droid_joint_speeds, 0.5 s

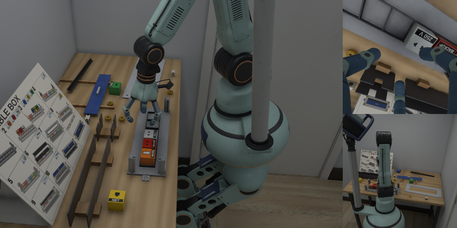R joints -24 0 138 -11 29 -55, 274 126 900, 7 1 -100, 4 100 1, 65, tips 0 -40 146, 35 20 146, -35 20 146. Torso joints 215. Base. Camera 179 1072 1620, 0 -80 -59, -100 -4 6

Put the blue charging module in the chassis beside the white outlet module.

[0.53, 0.17, -0.57, 0.37, 0.37, -0.59, 0.55, 0.000, 0.000, 0.000, 0.000, 0.000, 0.000, 0.000, 0.000, 0.000, 0.000, 0.000, 0.000, 0.000]
